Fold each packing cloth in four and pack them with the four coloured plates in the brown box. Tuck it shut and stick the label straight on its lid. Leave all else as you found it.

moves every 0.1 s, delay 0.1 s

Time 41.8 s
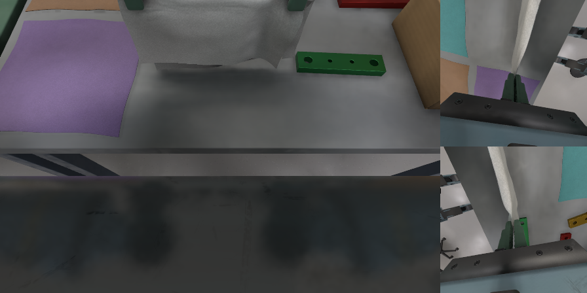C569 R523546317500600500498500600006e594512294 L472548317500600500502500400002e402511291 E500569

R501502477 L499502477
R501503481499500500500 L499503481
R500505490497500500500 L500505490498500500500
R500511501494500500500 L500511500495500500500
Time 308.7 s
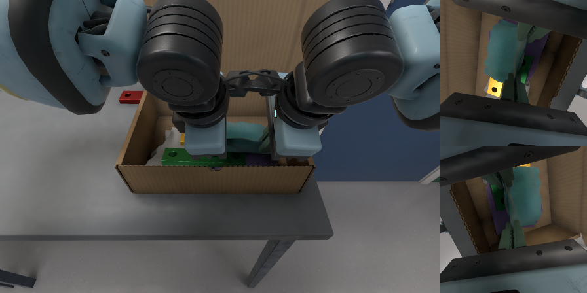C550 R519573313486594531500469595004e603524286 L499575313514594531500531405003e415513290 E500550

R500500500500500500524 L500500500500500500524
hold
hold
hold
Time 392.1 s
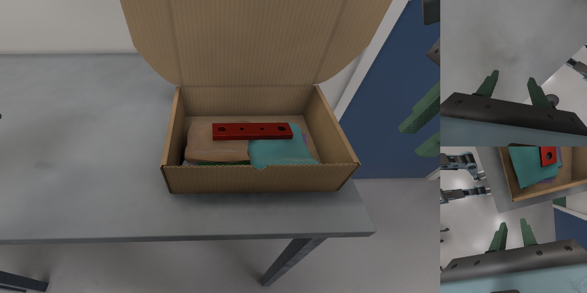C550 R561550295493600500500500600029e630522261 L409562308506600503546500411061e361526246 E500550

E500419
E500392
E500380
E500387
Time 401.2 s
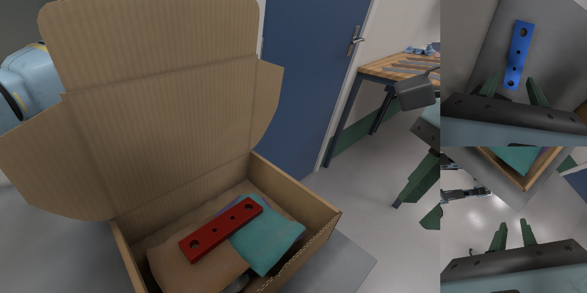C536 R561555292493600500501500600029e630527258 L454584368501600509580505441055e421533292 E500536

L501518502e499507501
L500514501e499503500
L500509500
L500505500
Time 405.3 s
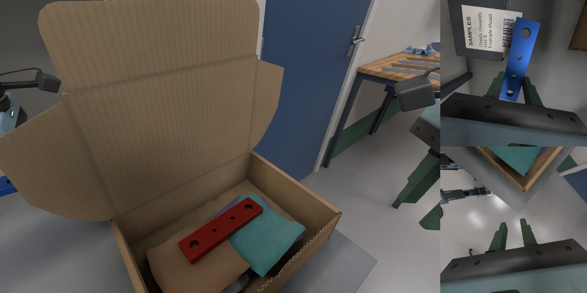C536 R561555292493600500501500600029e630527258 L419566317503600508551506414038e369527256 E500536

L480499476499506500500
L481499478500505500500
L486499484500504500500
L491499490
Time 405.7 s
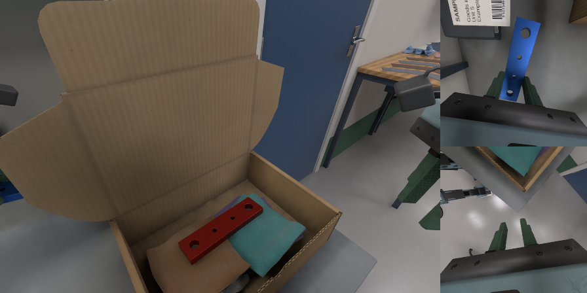C536 R561555292493600500501500600029e630527258 L411566307504600508544505410038e362530246 E500536

hold
L499499499
hold
hold
L500500500 B500499501
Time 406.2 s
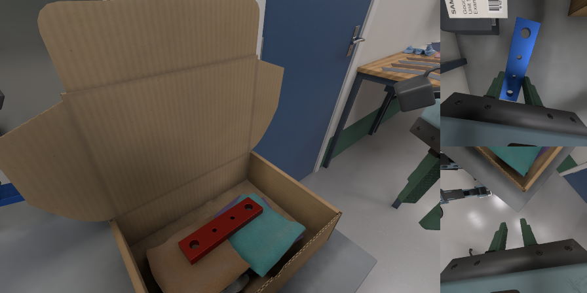C536 R561555292493600500501500600029e630527258 L409566306504600507543505410038e361531243 E500536

B499496504
B498492509
B497488515
B496484519
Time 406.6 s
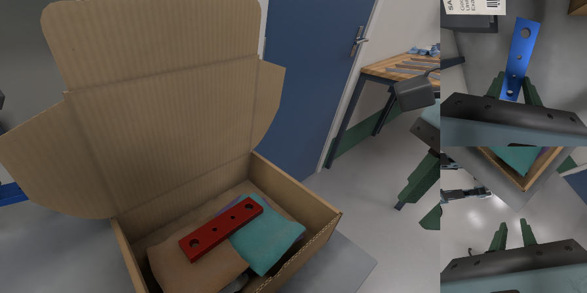C536 R561555292493600500501500600029e630527257 L409566306504600507543505410038e360531244 E500536

B495480524
B495477528
B495474532
B494471535
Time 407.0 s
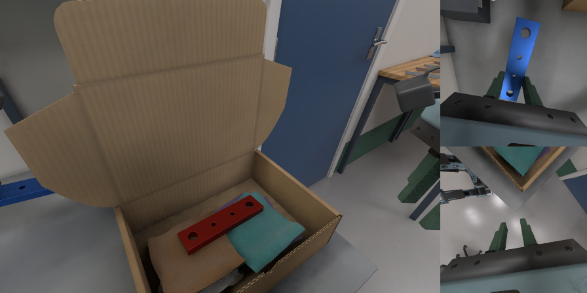C536 R561555292493600500501500600029e630527258 L409566306504600507543505410038e361532243 E500536

B493468537
B492466540
B492464543
B493463545
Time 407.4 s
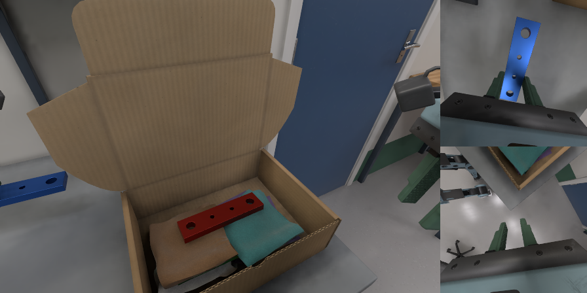C536 R561555292493600500501500600029e629527256 L409566306504600507543505410038e359532246 E500536

B493462545
B492462545
B492462545
B492462545
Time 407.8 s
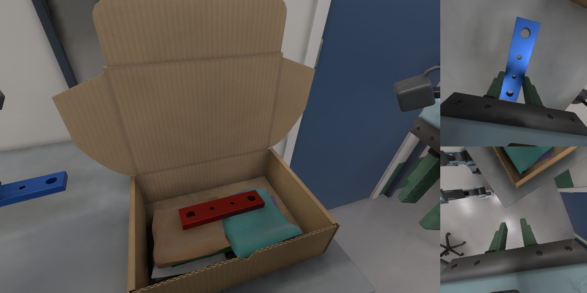C536 R561555292493600500501500600029e629527256 L409566306504600507543505410038e359532246 E500536

B492463545
B492464543
B493466541
B494468538
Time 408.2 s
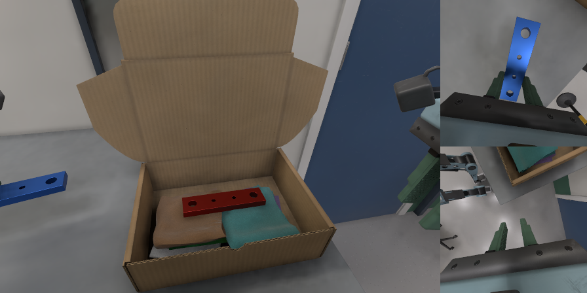C536 R561555292493600500501500600029e629527256 L409566306504600507543505410038e359532246 E500536

B494471535
B494474531
B495477527
B495480523
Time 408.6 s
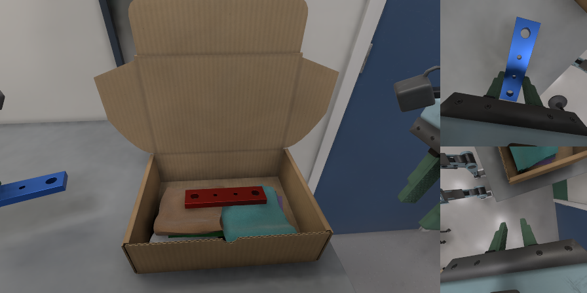C536 R561555292493600500501500600029e630527258 L409566306504600507543505410038e360532243 E500536

B496484519
B497489515
B498493510
B499496504
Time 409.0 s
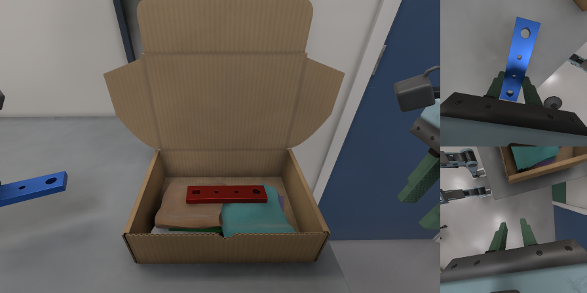C536 R561555292493600500500500600029e629527258 L409566306504600507543505410038e360532244 E500536

hold
hold
hold
hold
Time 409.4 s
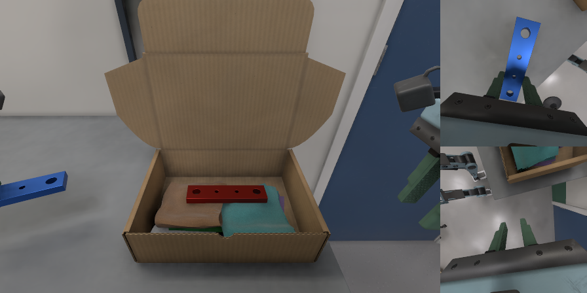C536 R561555292493600500500500600029e630527258 L409566306504600507543505410038e361531243 E500536

hold
L505499500500501500500
L511498500500502500500
L520498501500504500500
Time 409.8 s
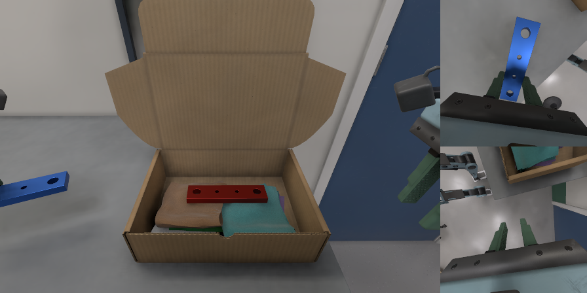C536 R561555292493600500501500600029e630527258 L410566306504600507542505409038e361531243 E500536

L527497502499505499500
L532497502499506499500
L533497501500507499500
L533497501500507499500e514490519
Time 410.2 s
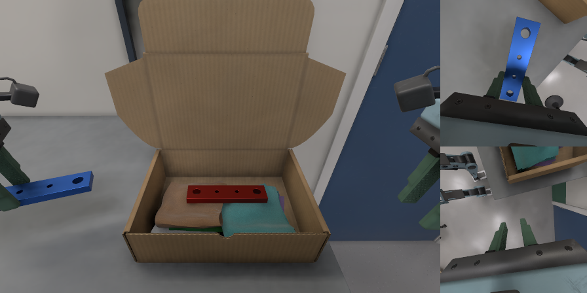C536 R561555292493600500501500600029e630527258 L422565306505600506534504406038e364529250 E500536

L533497501499506499500e516489520
L533497501499506499500e518490521
L533498501499507500500e518492521
L533499501500507499500e518494520
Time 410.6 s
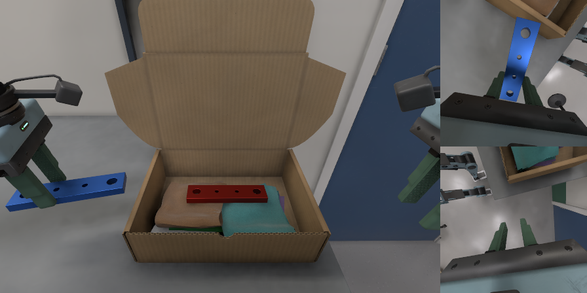C536 R561555292493600500501500600029e630527258 L439564307506600504523502403038e373524261 E500536

L533499501500506499500e519493519
L533499501499505499500
L534499501499505500500
L534500501500504500500
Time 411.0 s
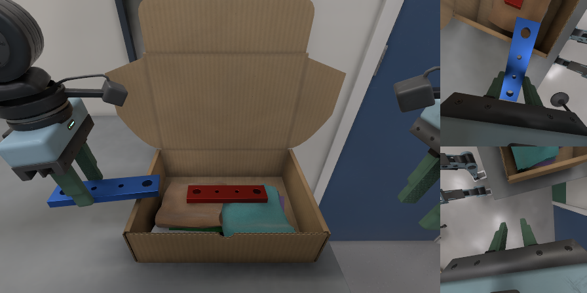C536 R561555292493600500501500600029e630527258 L451564307507600502516501401038e380522268 E500536

L535500501500504500500
L535500500500504499500e527492517
L535500500500503499500
L534500500500503500500
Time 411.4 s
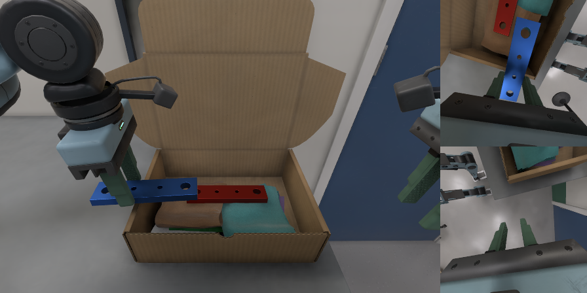C536 R561555292493600500501500600029e630527258 L467564307507600502510501401038e391520276 E500536

L533500500500504500500
L532500500500504500500
L531501500499504499500e527496511
L530503500499503499500
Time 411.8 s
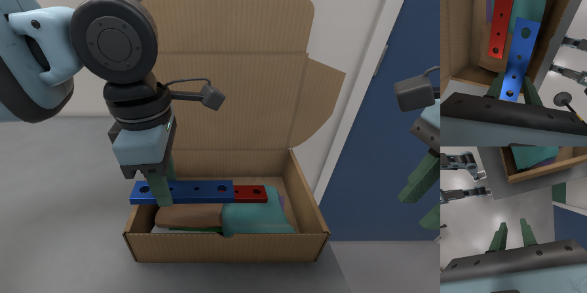C536 R561555292493600500501500600029e630527258 L481564308507600501505500400038e403518283 E500536

L529505500500502500500
L528514500
L525522500500501500500
L515526500
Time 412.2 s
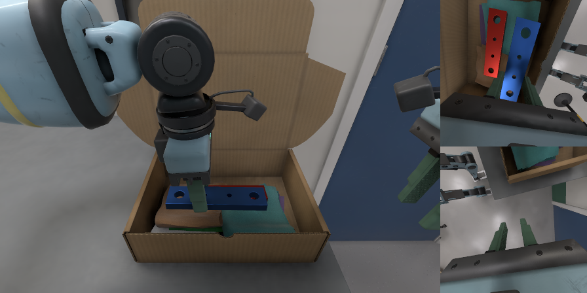C536 R561555292493600500501500600029e630527258 L495571308506600500502500400038e416520288 E500536

L507526500e503510504
L501521500
L500513500
L500506500
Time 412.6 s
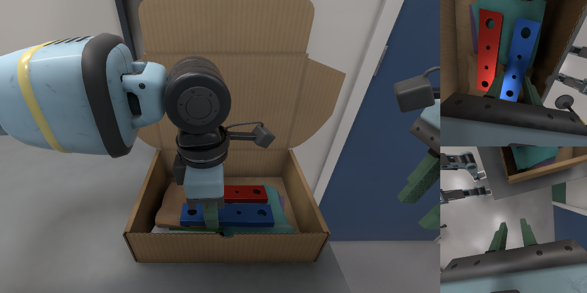C536 R561555292493600500501500600029e630527258 L497579308506600500501500400038e418523289 E500536

hold
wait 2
L500503501
L500505503
L500504502
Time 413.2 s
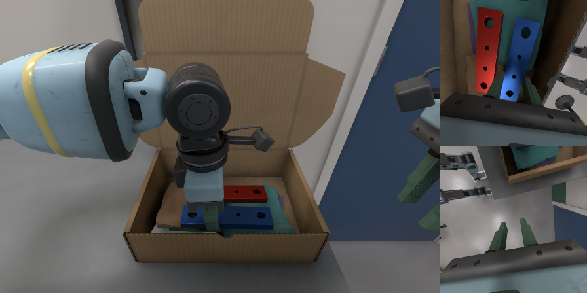C536 R561555292493600500501500600029e630527258 L497581308506600500501500400038e417524290 E500536

hold
hold
hold
L500500500500500500510
L500500500500500500508
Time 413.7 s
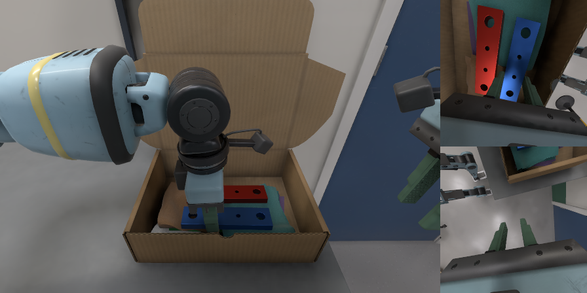C536 R561555292493600500501500600029e630527258 L497582308506600500501500400038e418525290 E500536

hold
hold
hold
hold
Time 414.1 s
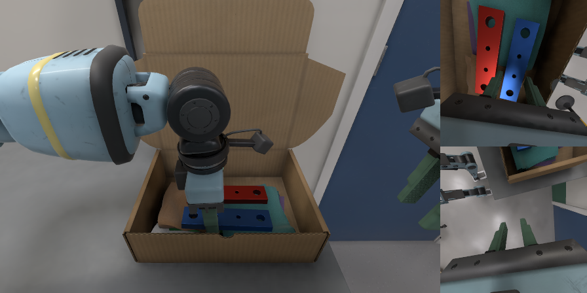C536 R561555292493600500501500600029e630527258 L497582308506600500501500400046e418525290 E500536

L500499500
L500494500
L500487500
L498478500500500499500
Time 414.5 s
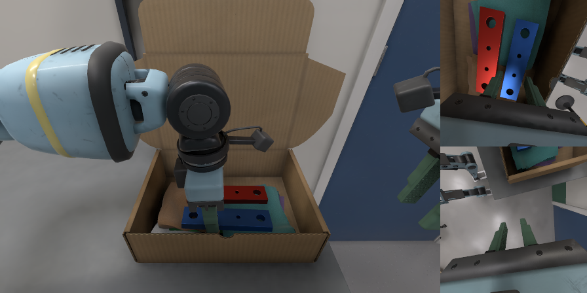C536 R561555292493600500501500600029e630527258 L497580308506600500501500400046e418524290 E500536

L495472500500500498500
L485470501500500496500e482488491
L476472502501500494500e469491487
L470479501500500492500e463499486
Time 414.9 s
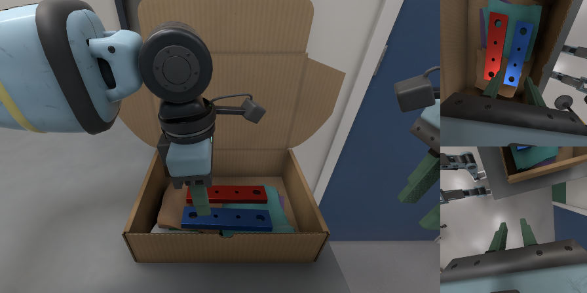C536 R561555292493600500500500600029e630527258 L492568309511599500502500400046e413520287 E500536

L468487501500500493500e462506486
L468493503500500493500e464508485
L468496504500500494500
L467497503500500494500
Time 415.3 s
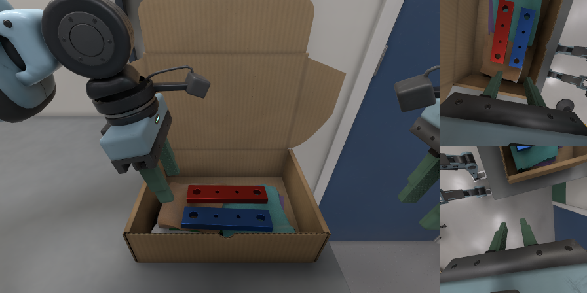C536 R561555292493600500501500600029e630527258 L478563310522598501502500400046e397521281 E500536

L466497503500500494500
L465497504500500494500
L464497504500500494500e473509479
L463498504500501495500e473509477
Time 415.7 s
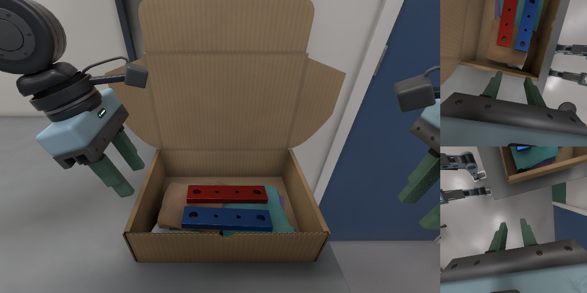C536 R561555292493600500501500600029e630527258 L463561311531595501502500400046e383527273 E500536

L462499505500500494500e476509477
L463499505499500494500
L465498505499500495500
L473499504500500497500
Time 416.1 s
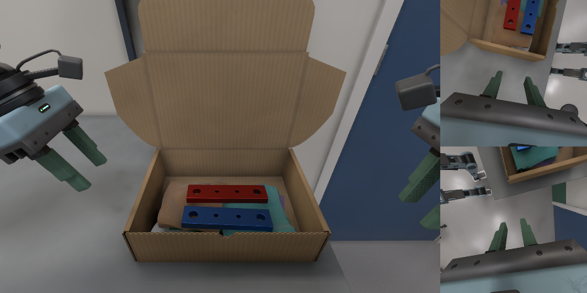C536 R561555292493600500501500600029e630527258 L447560313539592500501500400046e372530263 E500536

L483500503500500498500
L492500501500500499500
hold
L500500500
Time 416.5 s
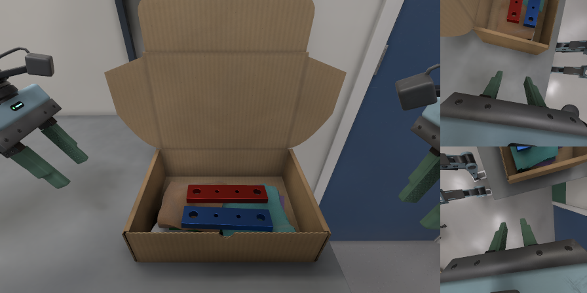C536 R561555292493600500501500600029e630527258 L440560314542591500501500400046e368533258 E500536

hold
hold
R500496500e499503503 L500496500e500503503
R500489500e497503507 L500489500e502505506
R500482500e497501508 L500482500501500500500e504504506
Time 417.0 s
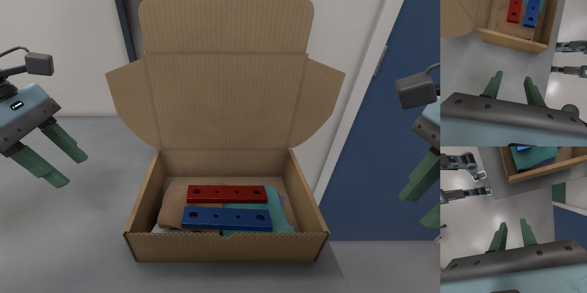C536 R561554292493600501501500600029e629528259 L440560314542591501501500400046e369535259 E500536

R500477499501500500500e495495508 L500476500e505498506
R500472499e494490508 L500471500e507493507
R500473500e494487506 L501473500e507490506
R500475501e495485504 L500476500e505487503
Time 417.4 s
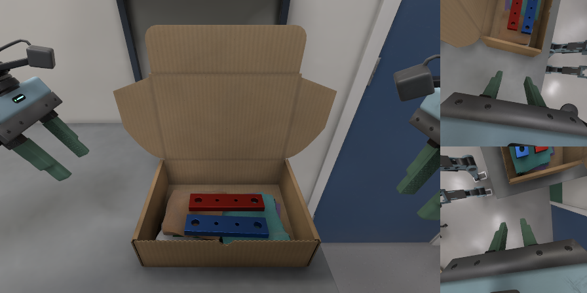C536 R561553295493600501500499600029e627536266 L440558317542591501501501400046e372544265 E500536

R500478500e496485502 L500478500e504486501
R500478499e496485502 L500478500e505487502
R499478500e496484501 L501478500501500500500e506487502
R500479500e497481499 L500478500e505486501
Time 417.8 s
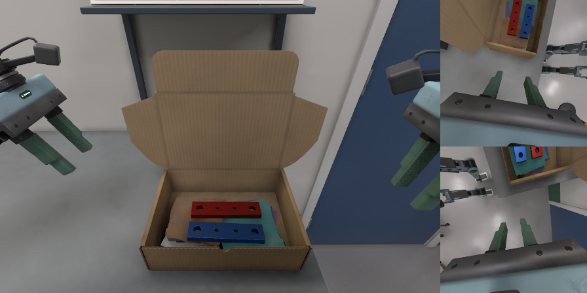C536 R561553298492600501501499600029e626540269 L440558320542591501501501400046e373548269 E500536

R500480500e498480497 L500479500e506487501
R500481500e498480496 L500481500e507488501
R500484501e499480495 L500485501499500500500e507488499
R500492501e500486495 L500493501e506494499
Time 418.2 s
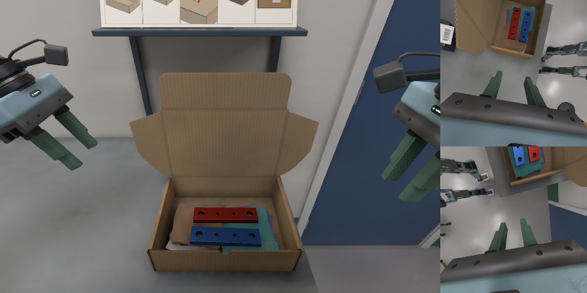C536 R561556303492600501501499600029e624542273 L440561325542591501501501400046e376553274 E500536

R500499501499500500500e500494498 L500500501499500500500e505503501
hold
L500500500
hold
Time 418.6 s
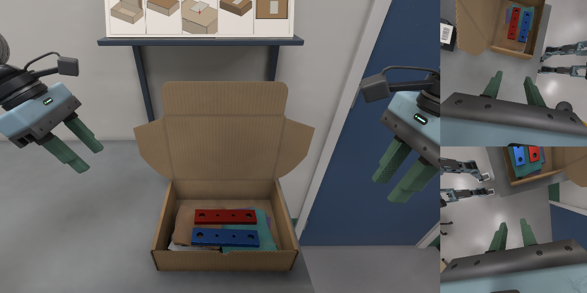C536 R561558304493600500501500600029e625543273 L440564327542591500501500400046e378557275 E500536

hold
R503502505500500502500e504498495 L498501502500500499497
R507506512500500504503e509497489 L496504506500500498500e497499497
R513510522500500508500e513498484 L494508511500500496500e497501497
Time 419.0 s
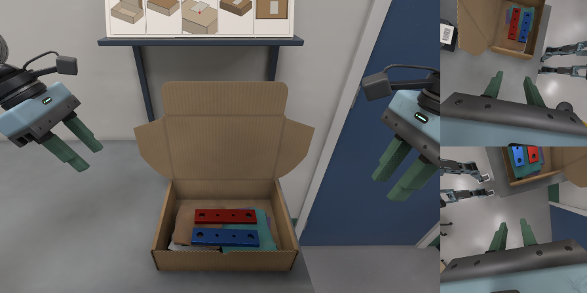C536 R562559306490600500501500600030e625543273 L440564327543590501501500400043e378557276 E500536

R515512530500500512500e512503485 L493510515500500494500
R514513535500499515500 L493511518500500494500
R511514538501499515505 L494510520500500493497
R508513538501500515500 L496509520500500493500
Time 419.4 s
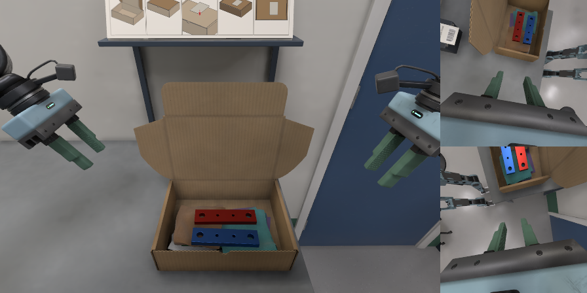C536 R568565320472596499499501600036e629544268 L437569334550586500501500400041e377559275 E500536

R504509537500500515500 L498505520500500494500
R500507537500500515500 L499504520500500496500
R497507538500500514504 L501503521
R495505538501500511500 L504502521
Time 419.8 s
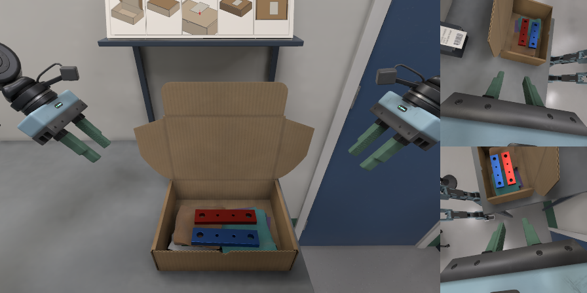C536 R569569338449586498499501600041e625551273 L436572344557582500501499400040e382560279 E500536

R492504537501500507500e479500523 L508501522
R488503536e475495524 L510501521
R486502533 L511501520
R487501525 L509499515
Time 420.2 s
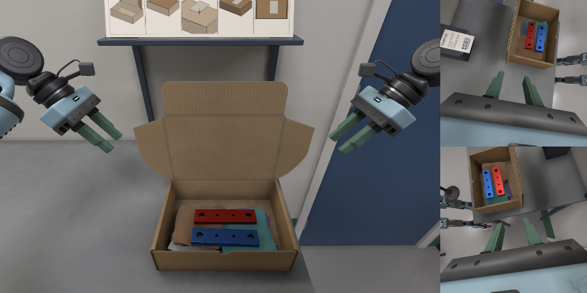C536 R565570351443582498498501600041e617550280 L439572352557582499501499400040e387559284 E500536

R491501515 L507501509
R496500507 L503500504
L501499501
R499499500
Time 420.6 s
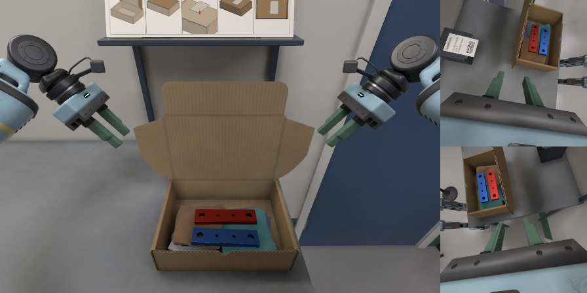C536 R562571357443582499499501600041e610549286 L442572356557582500501499400040e392557287 E500536

hold
hold
L500500500
R496502500500500501493 L505502500500500500493
R488505500 L512505501
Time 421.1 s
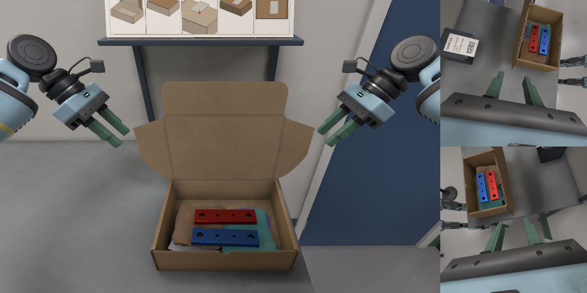C536 R561571357443582499499501600041e610549286 L442572356557582500501499400040e392557287 E500536

R483508500500500500493 L517508501500500500492
R481509500 L518509501
R481509500500500500493 L519509501500500500494
R482508500 L519509500
